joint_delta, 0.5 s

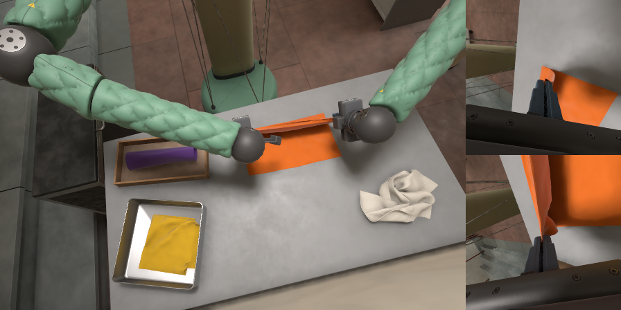R joints 92 30 -113 96 121 -83 -30, 672 -76 95, -58 3 -82, 81 -4 -58, 3. L joints 92 41 -112 94 -64 91 -43, 701 221 97, -57 2 -82, 82 -3 -57, 2. Torso joints 713. Base. Camera 1028 -109 830, -36 -2 -93, 21 97 -10

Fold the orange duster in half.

R468465496412483486472497 L460458506398492504425498 T502 B500500500
